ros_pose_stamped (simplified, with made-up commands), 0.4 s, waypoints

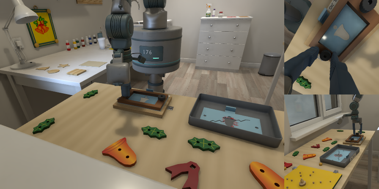R 585 -15 46, -1 -1 -100, 97 23 -1, 38. Base. Camera 1124 206 340, -85 -24 -47, -25 97 -3
pose: {position: {x: 0.5851, y: -0.0149, z: 0.0459}, orientation: {x: -0.619, y: -0.785, z: 0.006, w: 0.002}}
gripper: {position: 0.0380}
base: {forward: 0.0000, left: 0.0000, turn_left: 0.000}

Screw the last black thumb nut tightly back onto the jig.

pose: {position: {x: 0.5746, y: -0.0028, z: 0.0455}, orientation: {x: -0.202, y: -0.979, z: 0.003, w: 0.005}}
